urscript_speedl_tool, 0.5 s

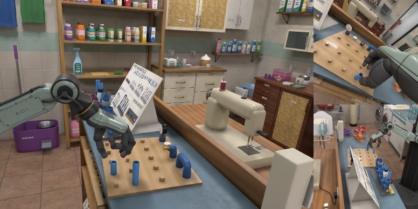R -116 408 701, 3 100 2, 96 -4 29, 39, tips 19 27 148, 31 85 149, 8 85 149, -13 48 79. Camera 500, 2 32 95, 100 -6 0

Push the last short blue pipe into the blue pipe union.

speedl(in_tool([-0.007, 0.000, 0.012, 0.00, -0.01, 0.00]), a=5)
rq_move(169)
set_thumb([0.000, 0.000, 0.000])
set_index([0.000, 0.000, 0.000])
set_middle([0.000, 0.000, 0.000])
set_ring([0.000, 0.000, 0.000])
